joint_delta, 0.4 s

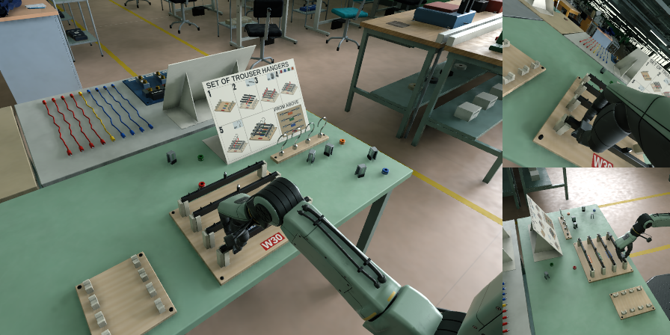R joints -43 -6 111 -7 -69 11, 418 314 81, 0 0 -100, 84 54 0, 5, tips 20 38 149, 22 70 150, 8 54 76, -14 52 68. Torso joints 769. Base. Camera -66 297 709, 77 -3 -63, -2 -100 2

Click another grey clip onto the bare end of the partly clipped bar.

R498500499500500501502t500499500i500501500m500499501r500500500 B500500500
